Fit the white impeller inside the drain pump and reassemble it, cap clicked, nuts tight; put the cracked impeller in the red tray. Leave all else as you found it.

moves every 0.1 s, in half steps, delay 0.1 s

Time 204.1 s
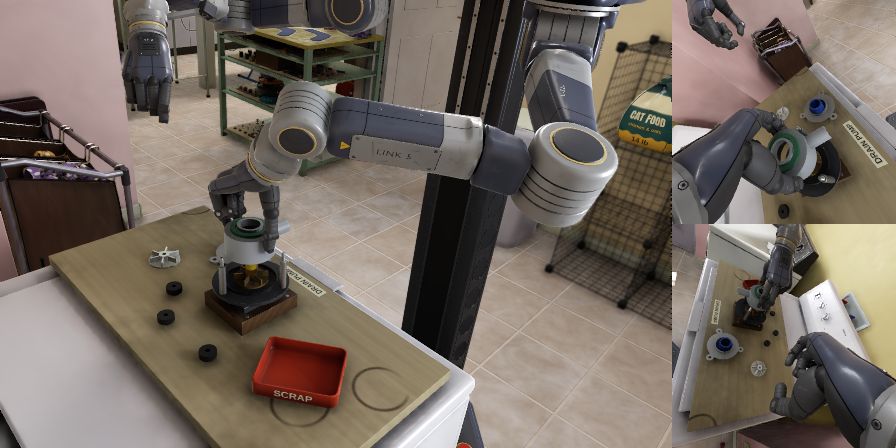C529 R432581465500600500519500402016t517525607i517569608m506543574r490540566l478539560e446548562 L474599417499600500572500430069t515496625i524412626m506412625r490457556l478458551e567556385

R542524455500536500500e493492487 L531444491e523472486
R542524455500536500500 L565462486e555484484
R544524453500538500500 L593488480e582506488
R546524453500538500500 L600520476e592526498
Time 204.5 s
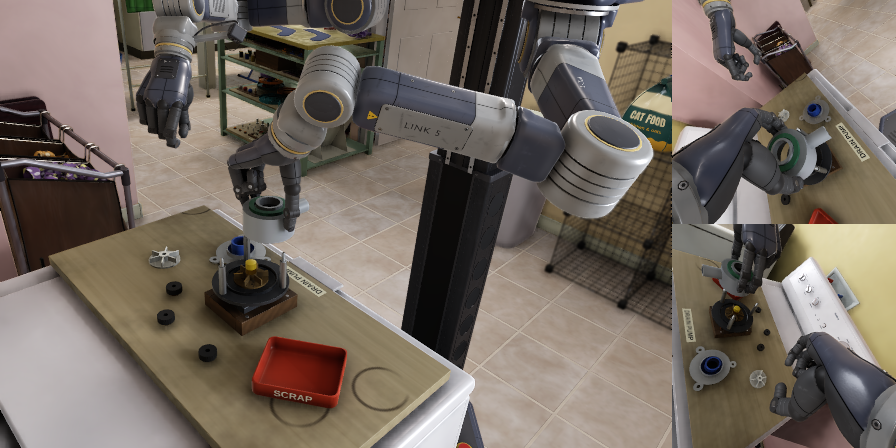C529 R441587455500600500491500400016t517525607i517569608m506543574r490540566l478539560e444545558 L486591414499600499572500430069t515496625i524412626m506412625r490457556l478458551e579553382

R545526455499536501500 L593548477e592540510
R541526456499536501500 L579570483e579546519
R539526455499538499500 L564586487e564544524
R539528455499538499500 L545596491
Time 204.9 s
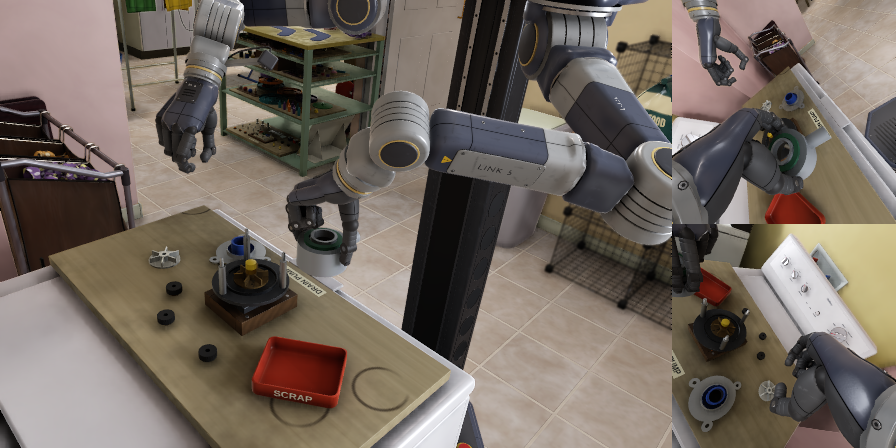C529 R450593445500600500464500407016t517525607i517569608m506543574r490540566l478539560e440546546 L504605410499600500572501430069t515496625i524412626m506412625r490457556l478458551e597563386

R538528456500538500500 L530596493
R539528457500536500500 L518582496
R541528456499536501500 L511564500
R541528456499538501500 L504542501e499514507
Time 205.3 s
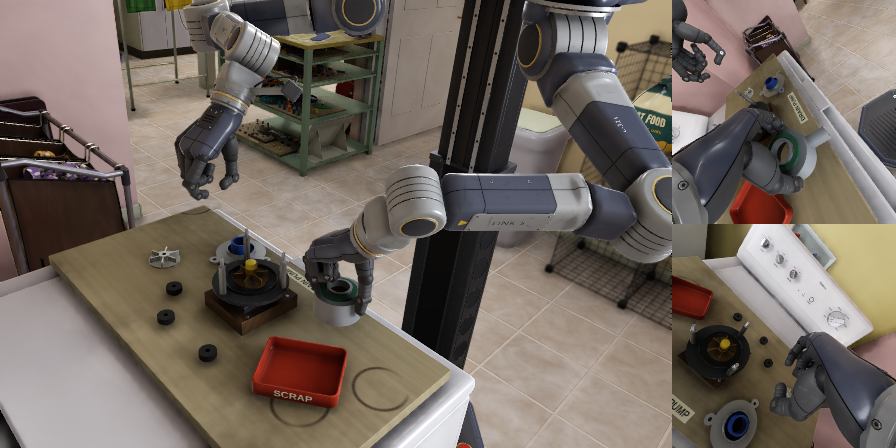C529 R459599435500600500440500420016t517525607i517569608m506543574r490540566l478539560e439551527 L508624409499600500572500430069t515495625i524412626m506412625r490457556l478458551e602572392

R539528457500538500500 L501524501e496504501
R539530457500536500500 L501510501
R539530457500536500500
R539532460500536500500e536518412
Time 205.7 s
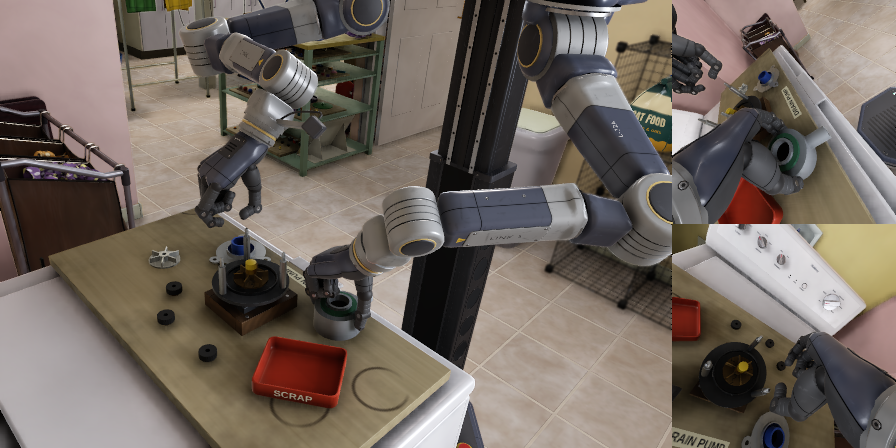C529 R467606425500600500420500440016t517525607i517569608m506543574r490540566l478539560e444557506 L509627409499600500572500430069t515495625i524412626m506412625r490457556l478458551e602573392

R537532463500534500500e535502419
R527530470500528500500e534506438
R518524482499522501500e528510457
R508512494
